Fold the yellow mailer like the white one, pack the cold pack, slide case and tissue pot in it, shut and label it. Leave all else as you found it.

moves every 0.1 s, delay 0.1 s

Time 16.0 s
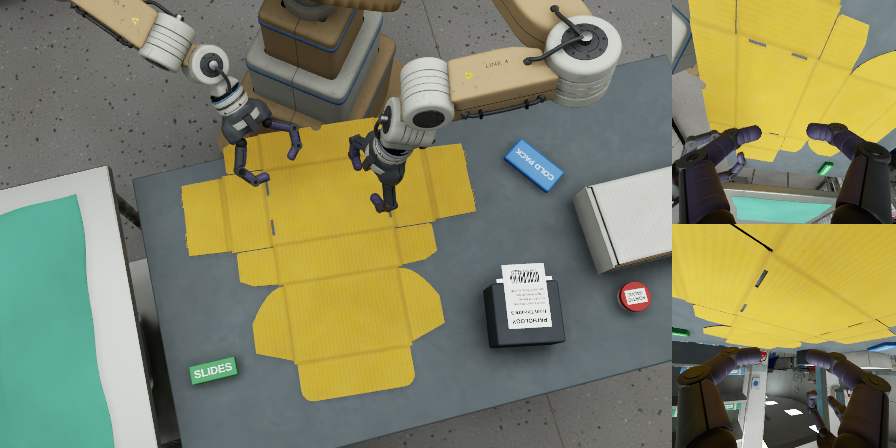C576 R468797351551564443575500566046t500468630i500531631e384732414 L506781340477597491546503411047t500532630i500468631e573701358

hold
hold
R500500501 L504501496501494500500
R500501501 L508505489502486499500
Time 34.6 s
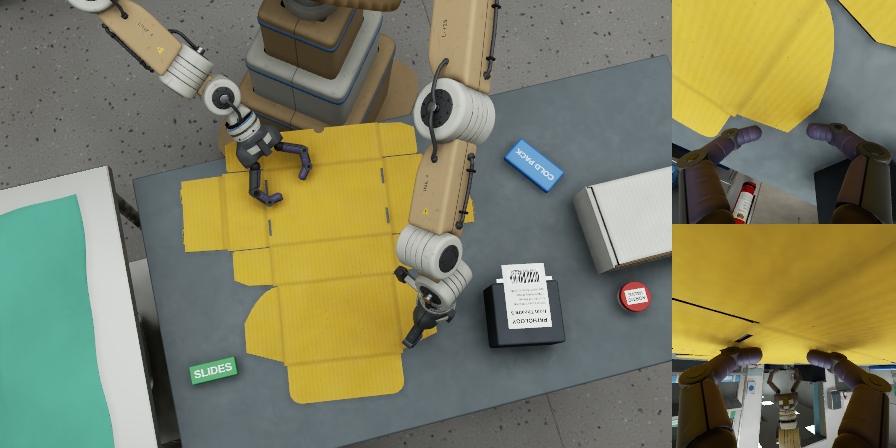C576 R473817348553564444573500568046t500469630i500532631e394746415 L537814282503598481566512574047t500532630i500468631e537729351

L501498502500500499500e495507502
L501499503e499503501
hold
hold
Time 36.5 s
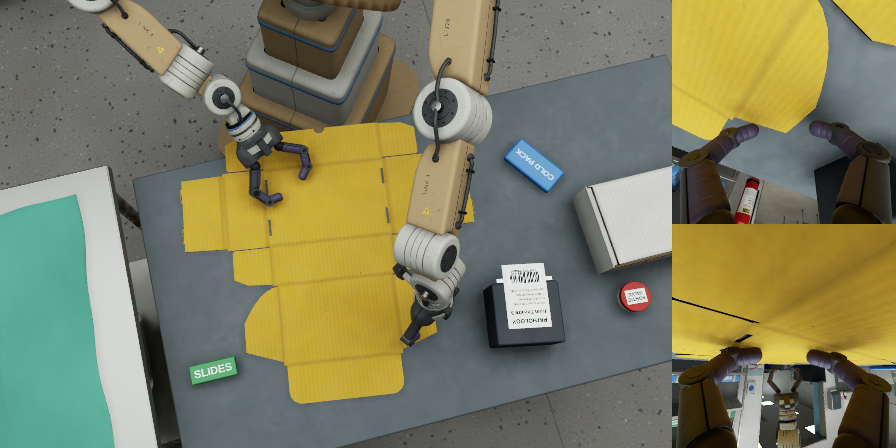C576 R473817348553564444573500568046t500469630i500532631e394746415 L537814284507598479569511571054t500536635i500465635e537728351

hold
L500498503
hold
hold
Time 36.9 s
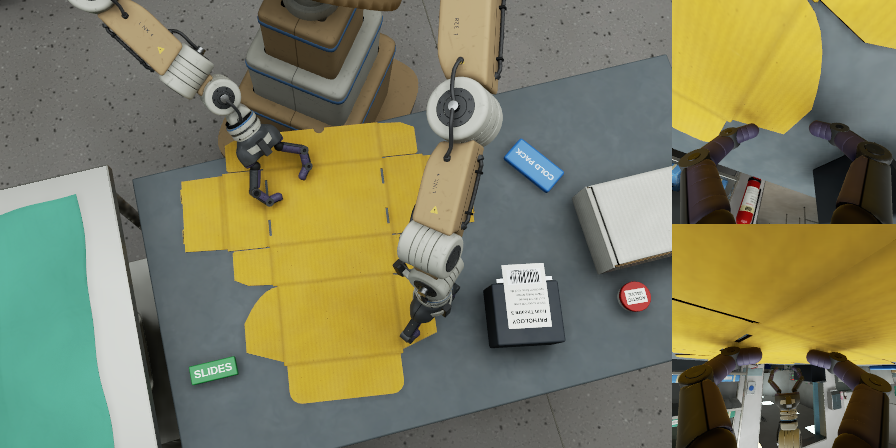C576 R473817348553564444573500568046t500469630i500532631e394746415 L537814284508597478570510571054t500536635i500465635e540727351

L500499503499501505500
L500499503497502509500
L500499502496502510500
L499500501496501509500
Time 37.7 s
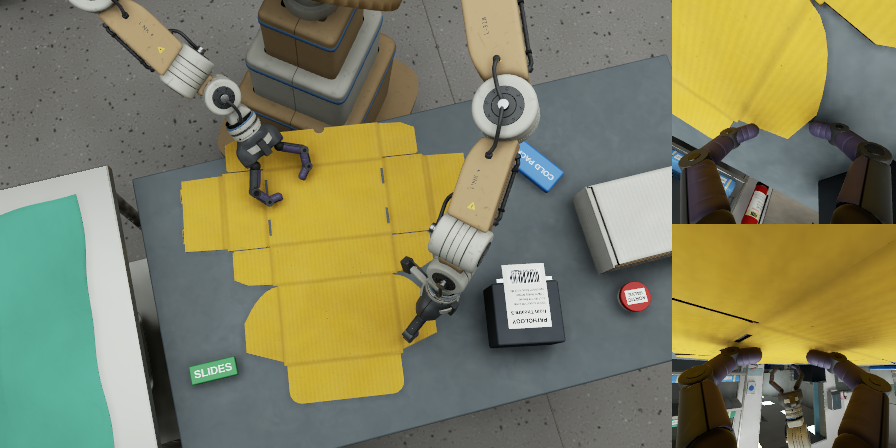C576 R473817348553564444573500568046t500469630i500532631e394746415 L536816284494596473569524568054t500535635i500465635e555727352

L495500502t500501500
L494500502
hold
hold
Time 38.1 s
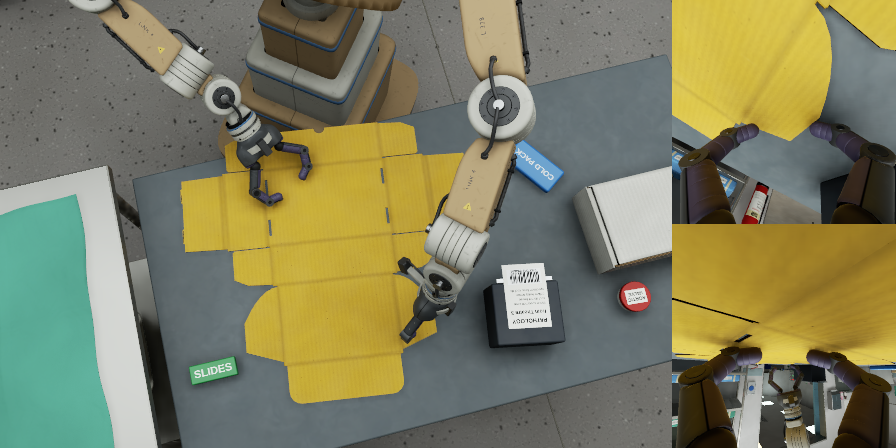C576 R473817348553564444573500568046t500469630i500532631e394746415 L535816284494596473569523568055t500536634i500465635e554727351

L496500502500500501500
hold
hold
L496498503t500498501
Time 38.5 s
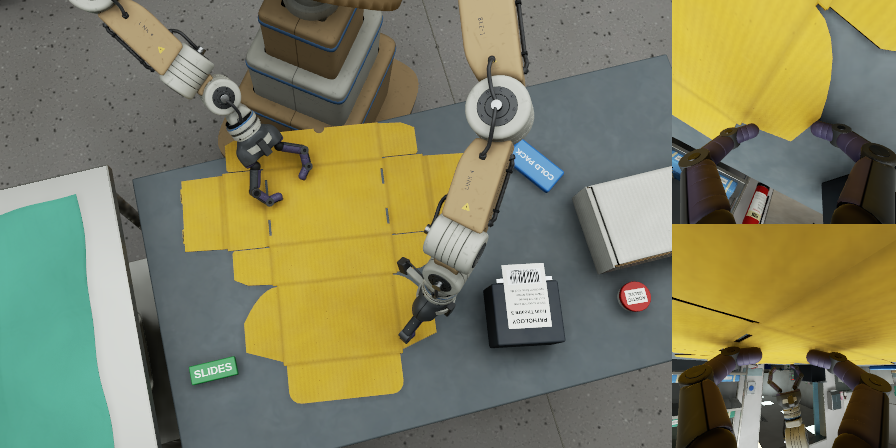C576 R473817348553564444573500568046t500469630i500532631e394746415 L534816284494596473570523568056t500537634i500465635e553727351

L497497503
L497495502
L497493502t500497500
L498493502
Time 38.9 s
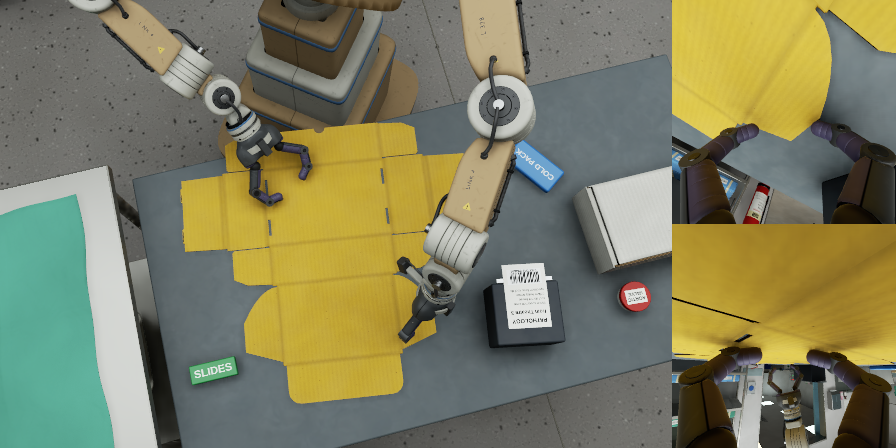C576 R473817348553564444573500568046t500469630i500532631e394746415 L534815284494596473570524568057t500538636i500465635e554726351

L498494502t500496499
L498495502t500495499
hold
Lt500495498
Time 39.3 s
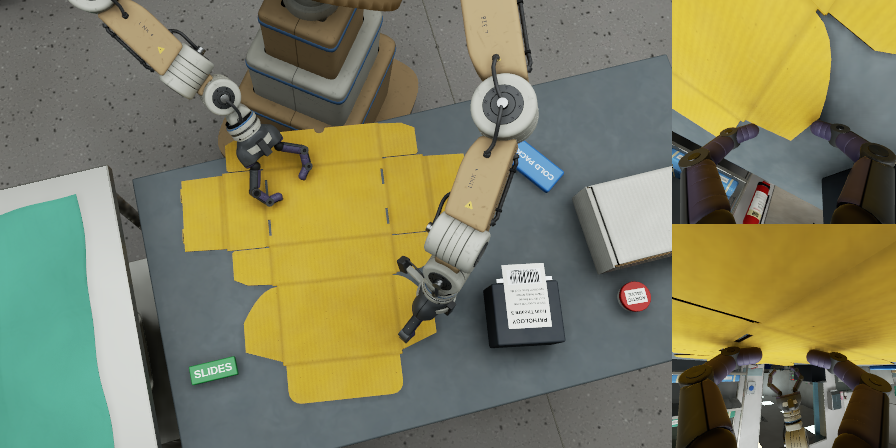C576 R473817348553564444573500568046t500469630i500532631e394746415 L534813284493596473570524568056t500537636i500465635e555725351

hold
hold
L499498502
L501498503
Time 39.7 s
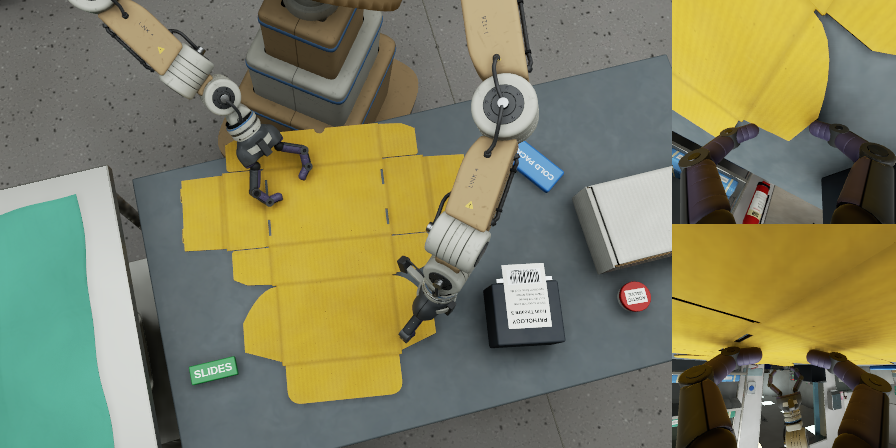C576 R473817348553564443573500568046t500469630i500532631e394746415 L534813284493596473569524568054t500536635i500465635e555725351

L503498503
L505499502t500498499
L507499502t500502500
L506499503t500503501
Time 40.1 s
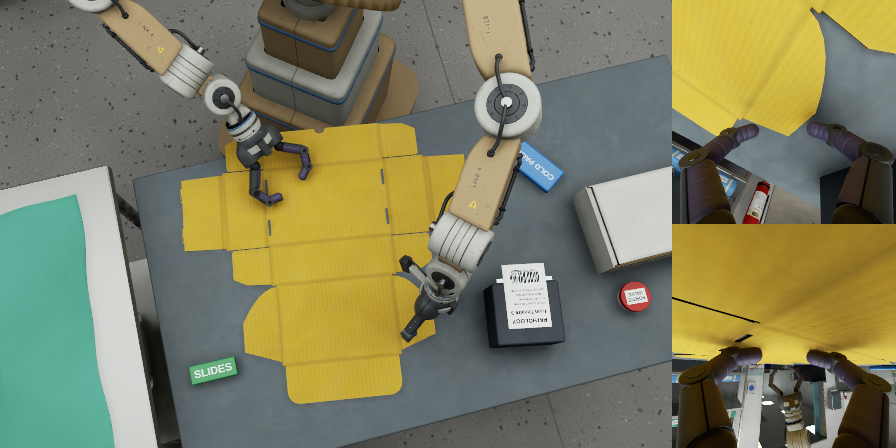C576 R473817348553564443573500568046t500469630i500532631e394746415 L536813284493596473569524568051t500533634i500465635e557725352

L503499503
hold
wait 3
L500498501
L499498501
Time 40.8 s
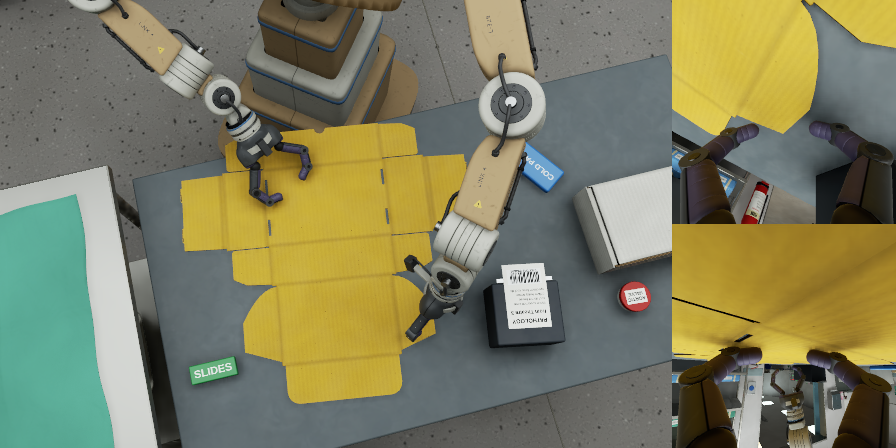C576 R473817348553564443573500568046t500469630i500532631e394746415 L537814284493596473569524568054t500536635i500465635e557725352

L499498501
hold
hold
hold
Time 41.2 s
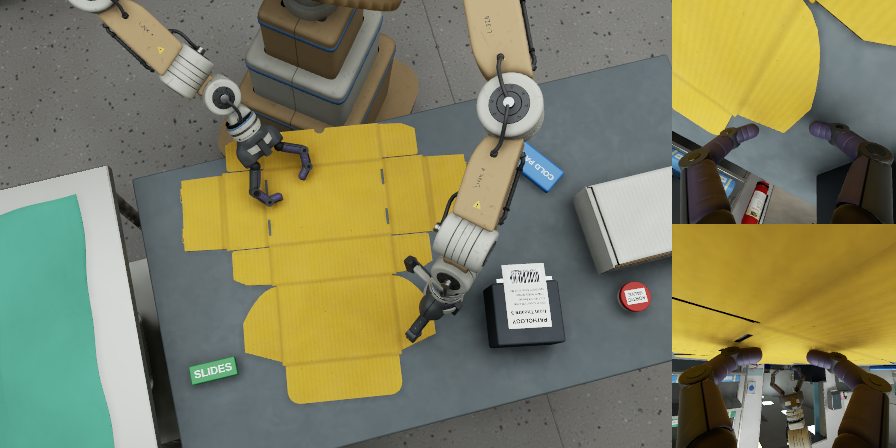C576 R473817348553564443573500568046t500469630i500532631e394746415 L537814284493596473569524568054t500536635i500465635e557726352

L500502502502500497500t500496495i500504495
L500506502504500494500t500495498i500507499
L501512504505499493500t500498498i500503496e449517498
L499507502504499493500t500499500i500504499e444521504
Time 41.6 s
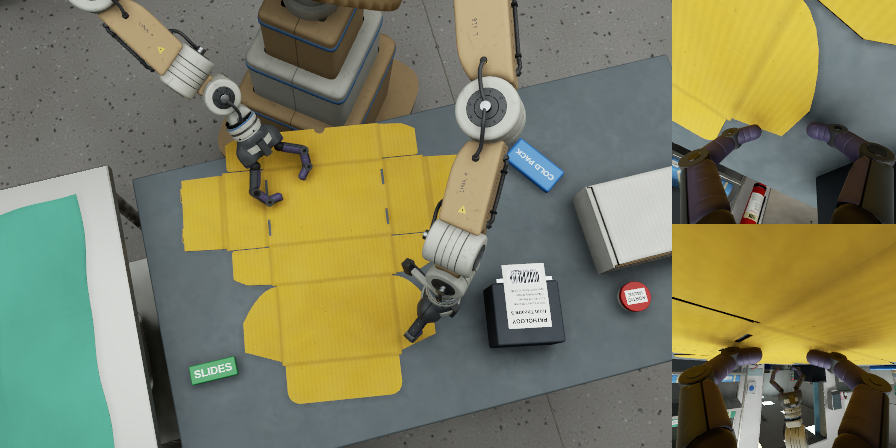C576 R473817348553564443573500568046t500469630i500532631e394746415 L538817284499598478570516569045t500531632i500469633e544729351

L495501499501499495500t500494499i500511496e460516505
L493501498499500498500t500489497i500518493e483511505
L496503501t500502499i500497499
L495501502
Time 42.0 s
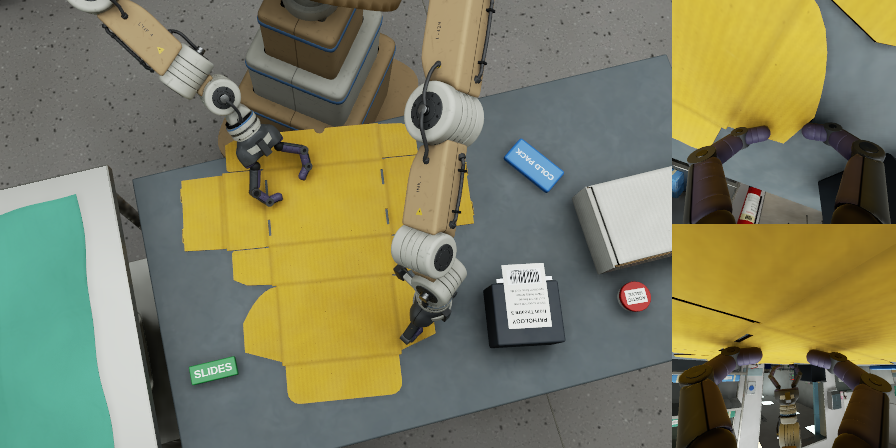C576 R473817348553564443573500568046t500469630i500532631e394746415 L536818283504598480570512570028t500526630i500481628e534733352

L493500503t500508501i500487503
L494501503t500506501
Lt500505501
L497501504
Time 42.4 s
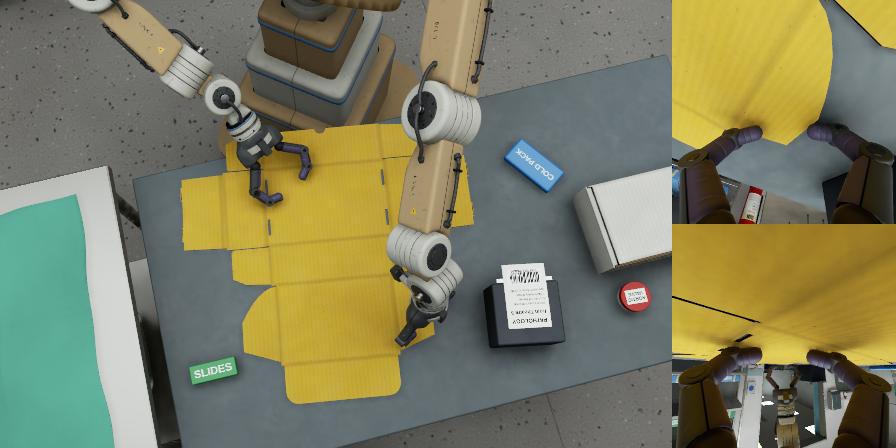C576 R473817348553564444573500568046t500469630i500532631e394746415 L535818283504598479571512570047t500533629i500469631e533734353

hold
Lt500501502
hold
L497499504499500500500
L496497503498500499500t500500502e503494498
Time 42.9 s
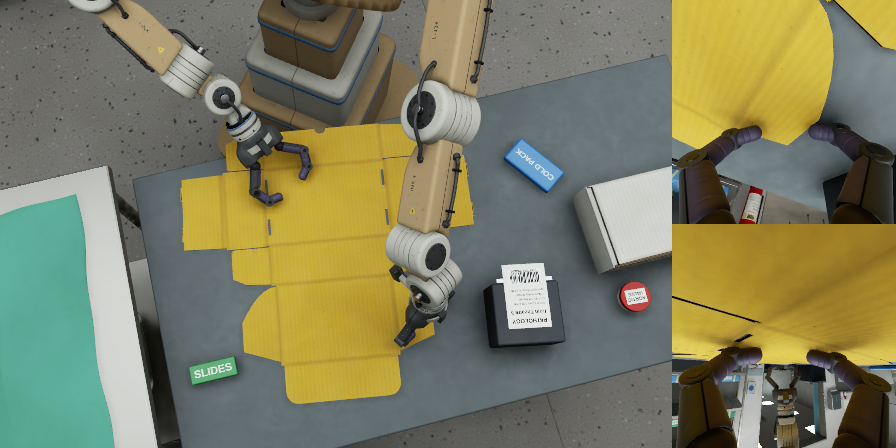C576 R473817348553564444573500568046t500469630i500532631e394746415 L534818283504598479571512569048t500534630i500469631e533734353

L496494502498500499500
L497491503498500499500t500498500
L497489503499500501500t500497499
L497487503499499503500t500496499
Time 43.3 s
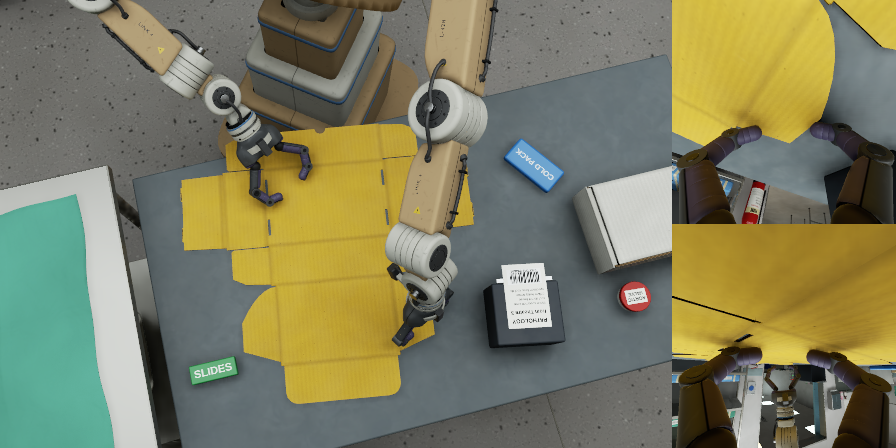C576 R473817348553564444573500568046t500469630i500532631e394746415 L534816282506597477572512569050t500536632i500469631e535730352

L496488504500499505500t500495498
L496488503500500506500
L496491503t500495499
Lt500495499
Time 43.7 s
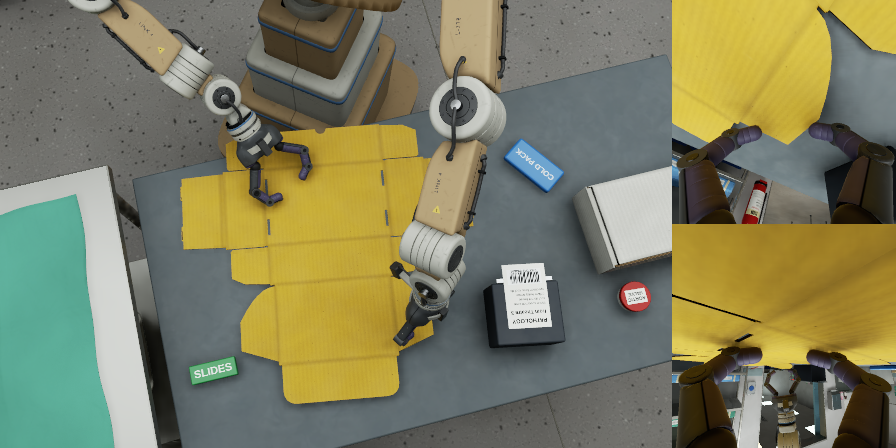C576 R473817348553564444573500568046t500469630i500532631e394746415 L533812282500597477571517569049t500534631i500469631e541726350

hold
Lt500496500
Rt500498502
L498497504499500501500
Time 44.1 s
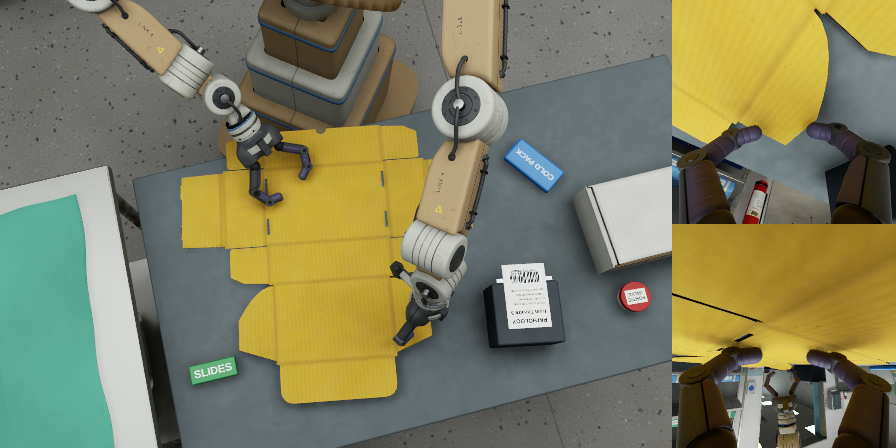C576 R473817348553564444573500568046t500469630i500532631e394746415 L533812282500597477571517569046t500532632i500469631e542725350

L497494504499500506500
Ri500507502 L496491503499499511500
L494488503499500516500t500498500
L493486503498500519500t500499500
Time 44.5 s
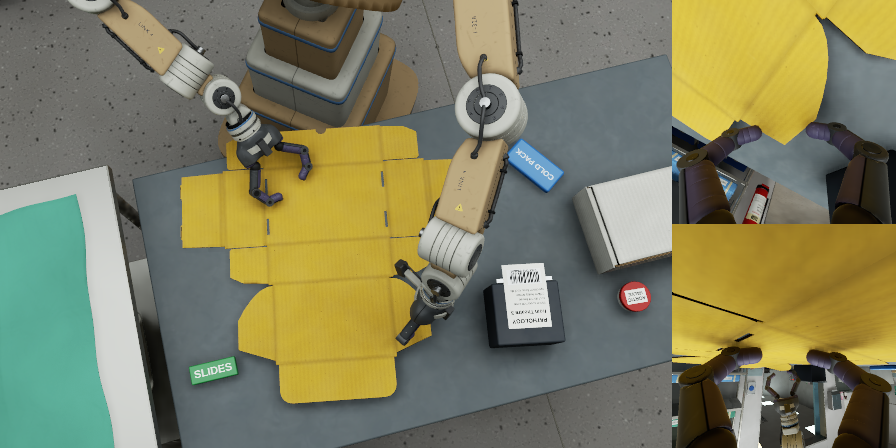C576 R473817348553564444573500568046t500469630i500532630e394746415 L532810282490596475568525569046t500532632i500469631e549724350

L492486503497502519500
Ri500507503 L492488503497504517500
L489491504495509513500
L486495505492515508500
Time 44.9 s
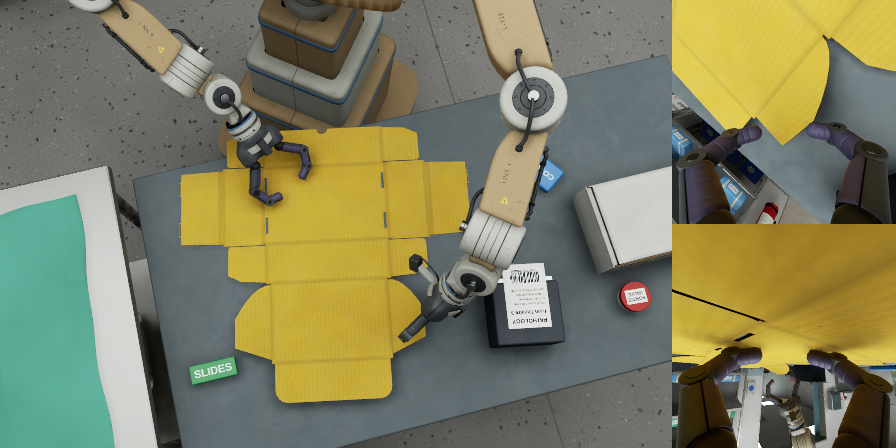C576 R473817348552564443573500568046t500469630i500532630e394746415 L530806283466590473563543564046t500532632i500469631e564724353

L482496508489522500500
L479497511487527494500t500500501
L479495512487526492500
L484492511488522492500
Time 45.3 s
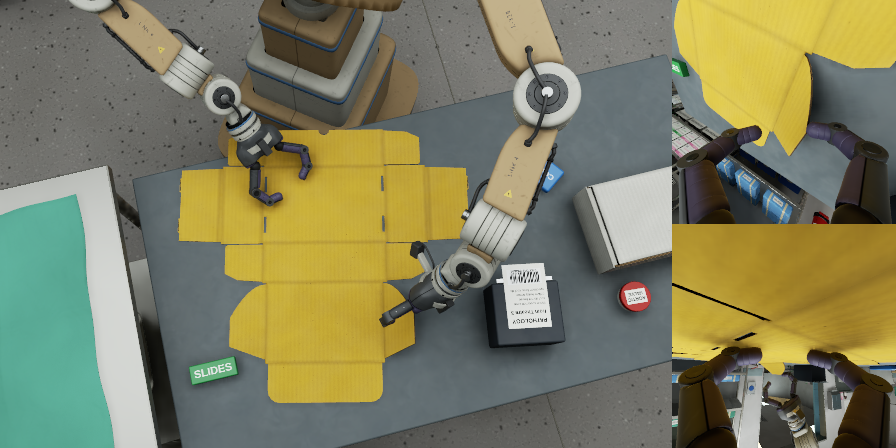C576 R473817348553564443573500568046t500469630i500532630e394746415 L522805286459587472583548528048t500533633i500469631e569723355

L490493508492513494500t500499500
Ri500506504
hold
Lt500498499
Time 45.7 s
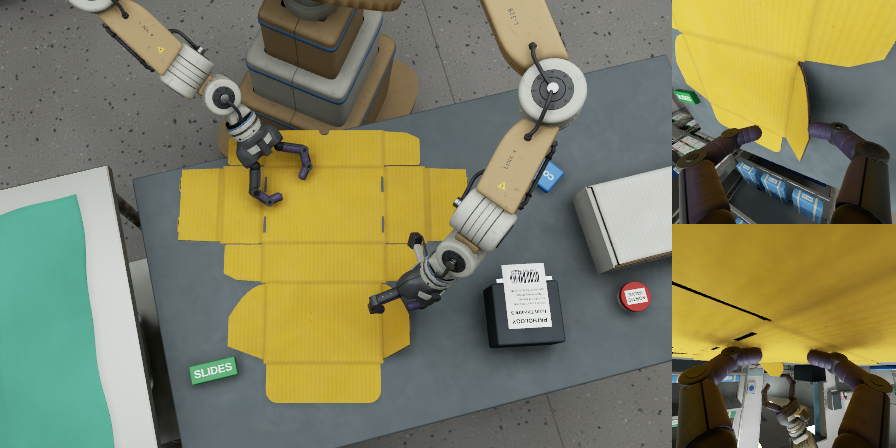C576 R473817348553564443573500568046t500469630i500532630e394746415 L519804288461587471588545515048t500534633i500469631e570722355

L499497501500501502500
L500497501501502507500t500497499
L502497501502504514500
L504497500502506520500
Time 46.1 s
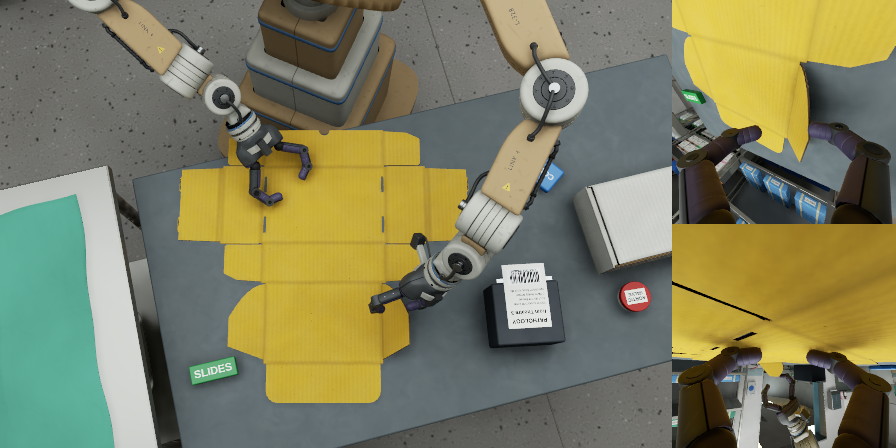C576 R473817348553564444573500568046t500469630i500532631e394746415 L519804288454585473585551514048t500534633i500469631e571723356

Rt500499502 L505497500501506523500
L505497500498506524500
Ri500507503 L505498500496506523500
L501501501495505515500
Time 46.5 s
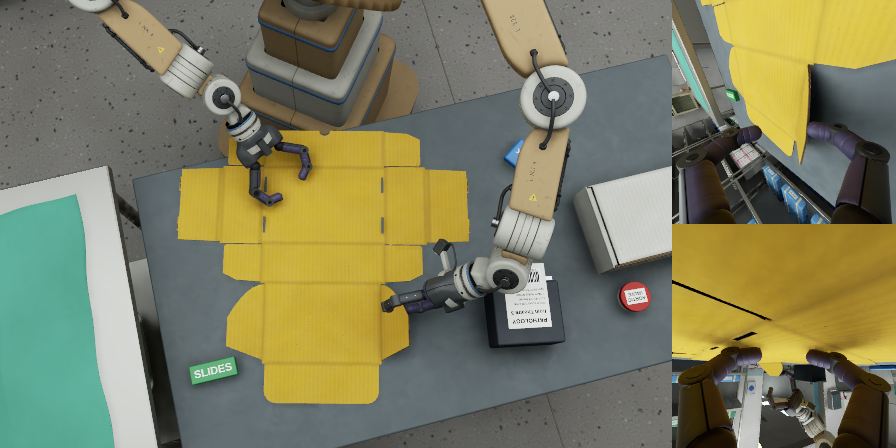C576 R473817348553564444573500568046t500469630i500531631e394746415 L521803288427564479565576507047t500533633i500469631e573730358

L496505502494504507500
L493506503495503502500t500499501
L494505503496503500500
hold
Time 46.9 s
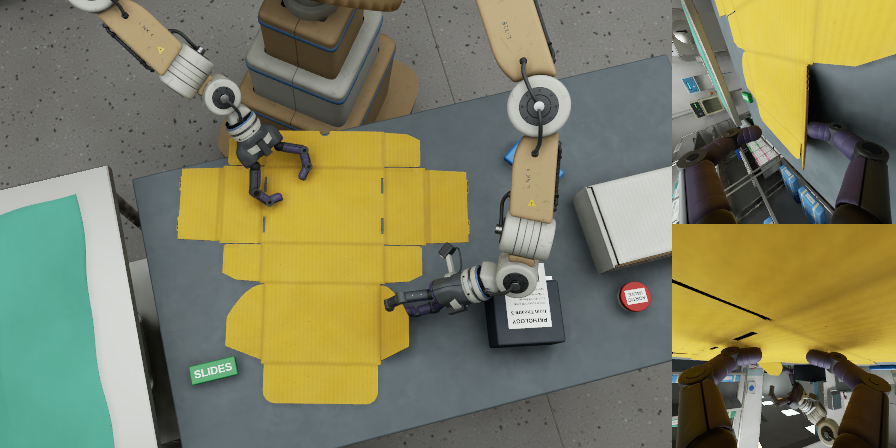C576 R473817348553564444573500568046t500469630i500531631e394746415 L520805288419555479557582496047t500532633i500469631e569738358

L498499502
hold
Lt500500499
L499499502499500498500t500501499i500505500
Ri500508503 L499502500498500491500
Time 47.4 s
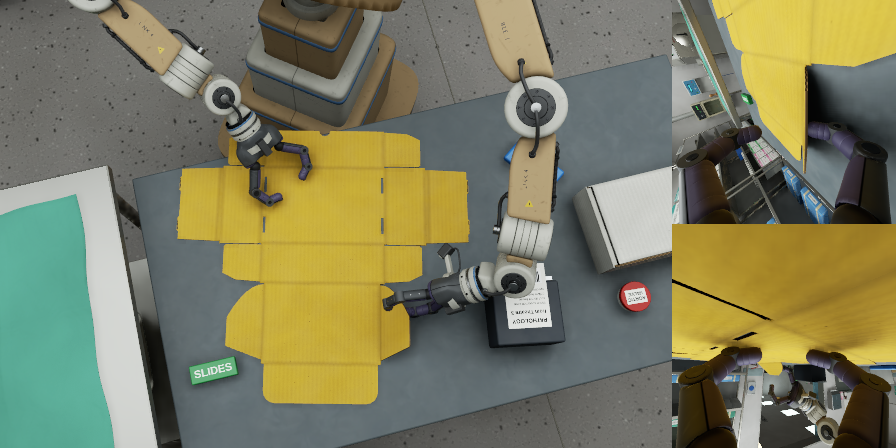C576 R473817348553564444573500568046t500469630i500531631e394746415 L520805288419555479557582496047t500532633i500469631e569738358

L499506499496499482500t500501499i500505500
L500510499495499474500t500500499i500505500
Rt500499502 L501511500495499472500i500505500
L500507503496500481500i500505500
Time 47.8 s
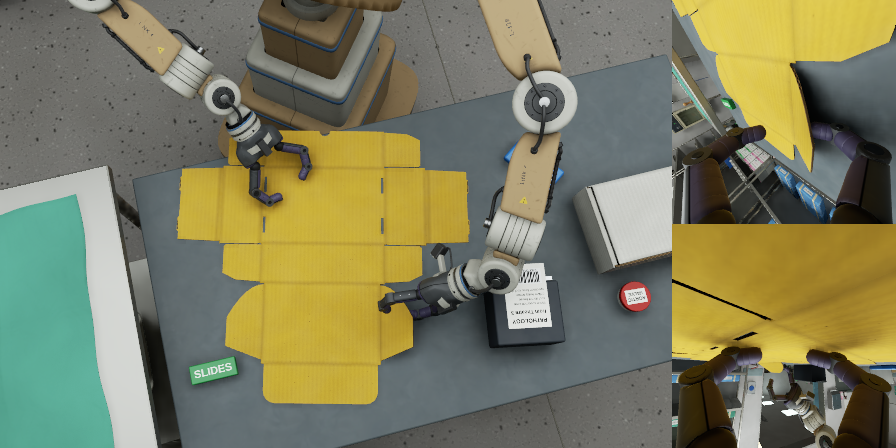C576 R473817348553564444573500568046t500469630i500532631e394746415 L520809287435572475575566492043t500534632i500474631e571732357

L499504507498500491500i500505500
L498503510i500505500
L497501510i500505500e503497501
L498500508500500501500i500505500
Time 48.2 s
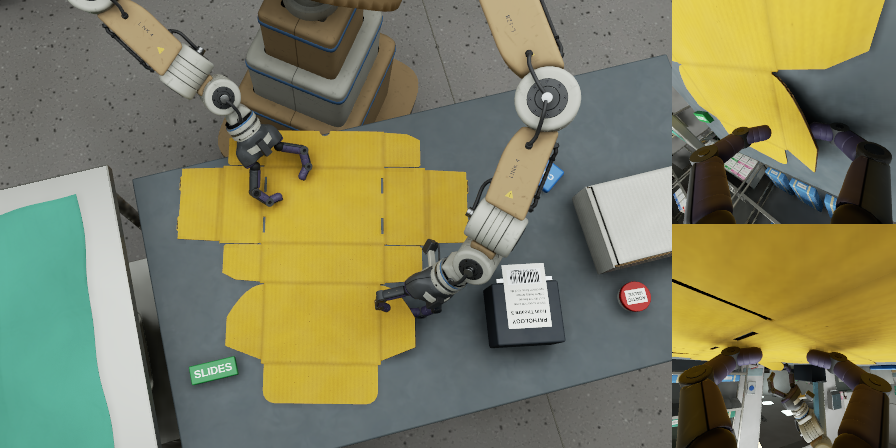C576 R473817348553564443573500568046t500469630i500532631e394746415 L520812289448581473585551491037t500534632i500480631e572729357

L499499507500501503500i500505500
L499500507500501505500i500505500
L500500506500500506500i500505500
L499501505501500506500i500505500
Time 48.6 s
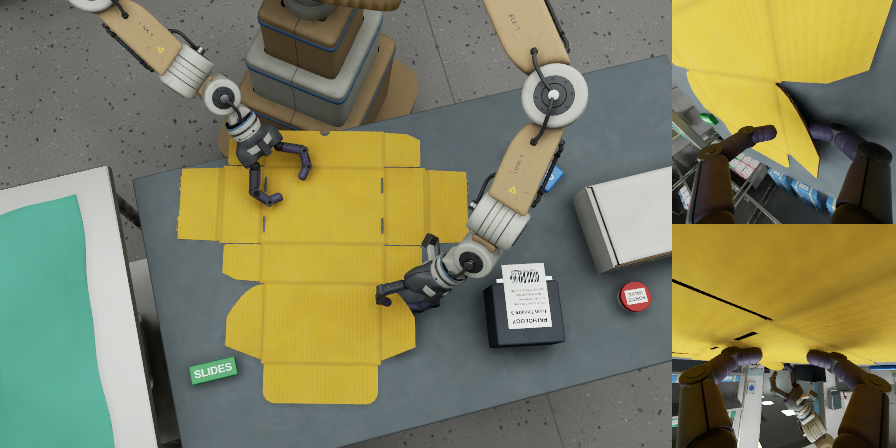C576 R473817348553564443573500568046t500469630i500532631e394746415 L519813291445579473583554490031t500533631i500485631e574729358

L499502505501501506500i500505500
L499503504501501507500i500505500
L499503504501501508500i500505500
L498503504501501509500i500505500
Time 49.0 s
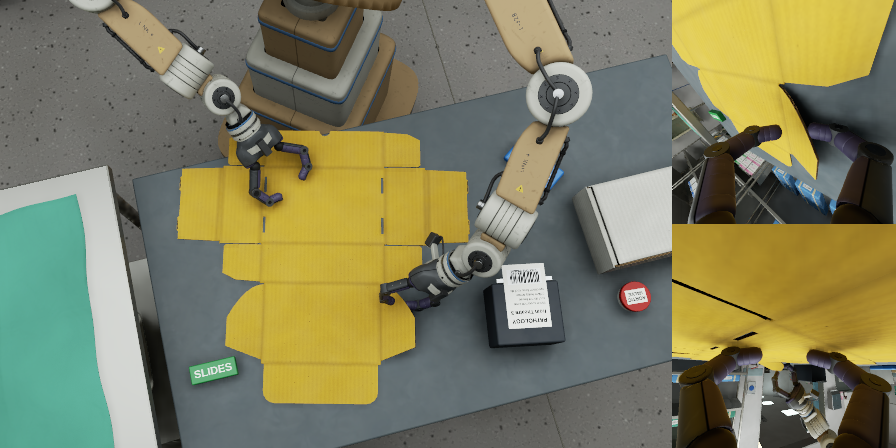C576 R473817348553564443573500568046t500469630i500532631e394746415 L520812292439574473578561489024t500532631i500492631e576731360

L497503504500501509500t500499501i500502498
L496500505498501508500t500496500i500505496
L495496506496502508500t500493499i500508493
L497489508491505511500
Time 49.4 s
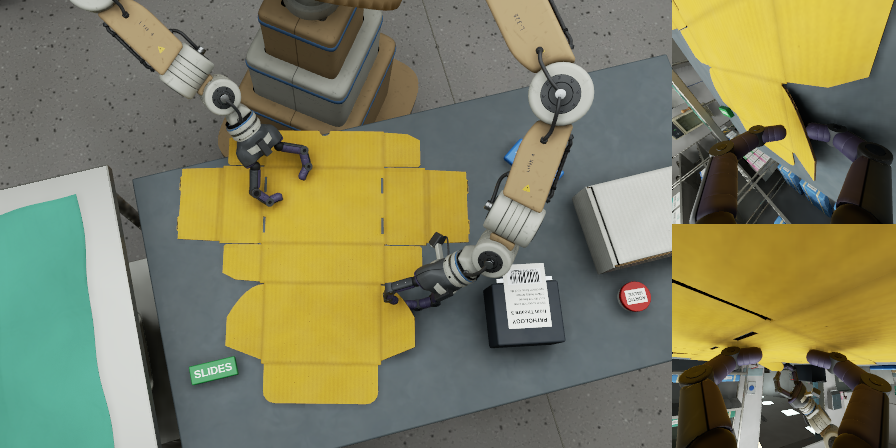C576 R473817348553564443573500568046t500469630i500532631e394746415 L519811292433569473574566487018t500531631i500495629e578732361

L499481510485508514500t500495497i500506497
L501475515478511515500t500490496i500509498
L501472520473513514500i500508500
L502472526470517511500t500491498i500507500
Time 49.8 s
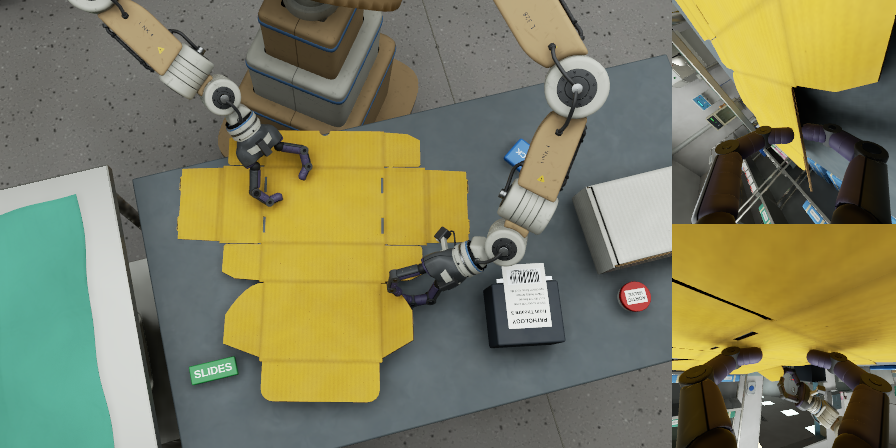C576 R473817348553564444573500568046t500469630i500532631e394746415 L518805296420551469559573465004t500525629i500504624e585735367

L501473530469520508500t500490497i500505498
Rt500498502i500507503 L500476533469523502500i500506496
L499482535469524497500t500490496i500507494
L499488537469525494500i500509492
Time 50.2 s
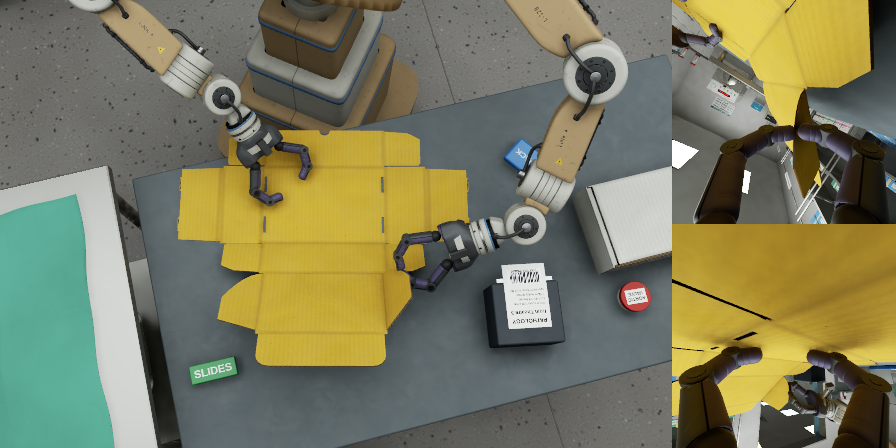C576 R473817348553564444573500568046t500469630i500532631e394746415 L519794308407529476536552422001t500522630i500504629e593735373

L500493536469525491500t500491497i500510491
L500498532472523491500t500492498i500511490
L500501525479518493500
L499502515488510495500t500494499i500513487
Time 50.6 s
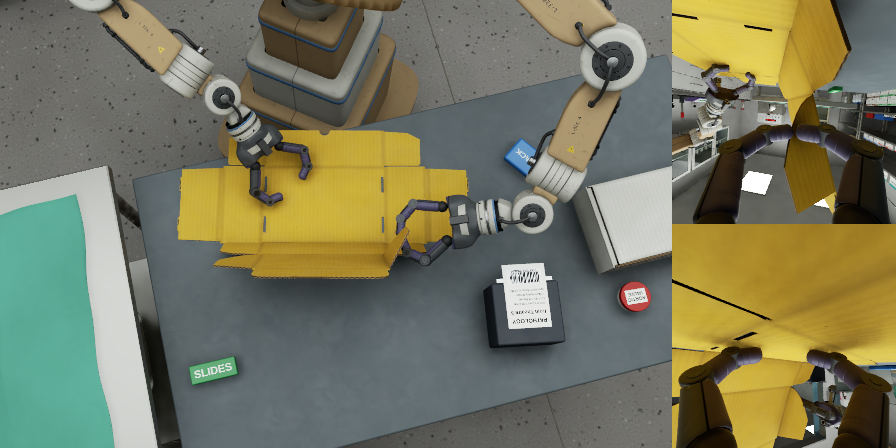C576 R473817348553564444573500568046t500469630i500532631e394746415 L520790323406533495508508401002t500520628i500502631e596728375

L499501505496504498500t500493498i500510491
hold
L498501501
L498500501502499499500t500494499
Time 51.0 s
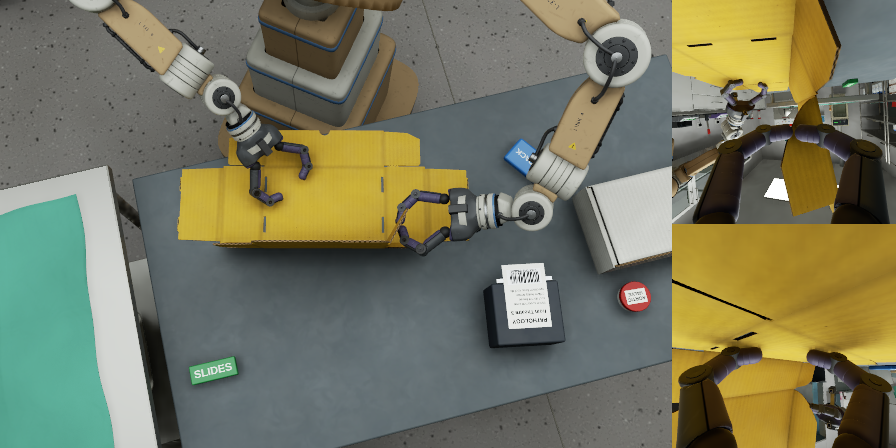C576 R473817348553564444573500568046t500469630i500532630e394746415 L520791326407536500499497400001t500519628i500502631e597726375

L498499499506497498500t500498501i500502495
L498498497511494498500t500503503i500487499
L498496495515491498500t500506504i500477500
L498496495518489498500t500507504i500477502
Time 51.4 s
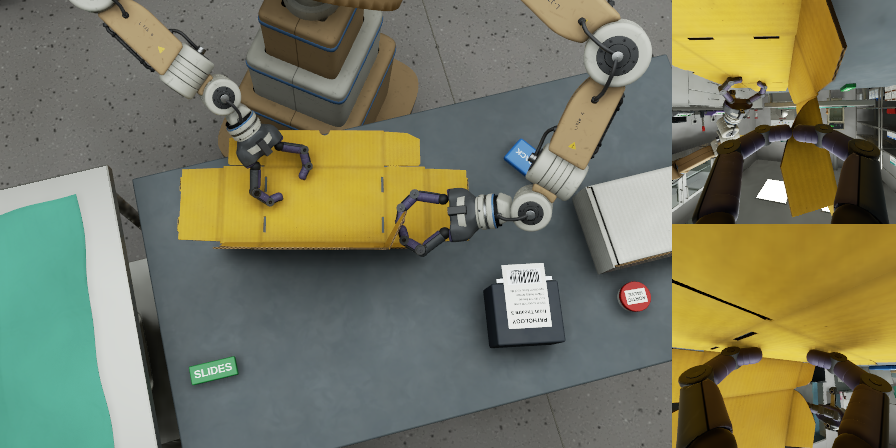C576 R473817348553564444573500568046t500469630i500532630e394746415 L520790326407537499503505400001t500518628i500500629e597726375

L498495494519487498500t500505502i500484501
L497496493518485498500
L496498491512480498500
L495500491507475499500
